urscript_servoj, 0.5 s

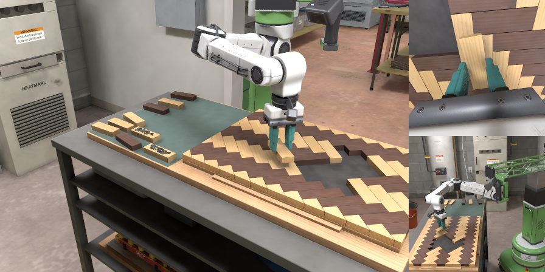R joints 40 104 -95 82 -75 88 20, 858 33 103, -1 0 -100, 36 -93 0, 34. Torso joints 324. Base. Camera 1833 -21 618, -88 -15 -45, -16 99 -2
servoj([0.7020, 1.8142, -1.6503, 1.4322, -1.3134, 1.5343, 0.3478])
rq_move(162)
set_torso([0.324])
set_base([0.000, 0.000, 0.0000])

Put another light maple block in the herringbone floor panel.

servoj([0.4692, 1.7817, -1.7008, 1.1858, -1.3233, 1.5310, 0.4288])
rq_move(186)
set_base([0.000, 0.000, -0.0005])
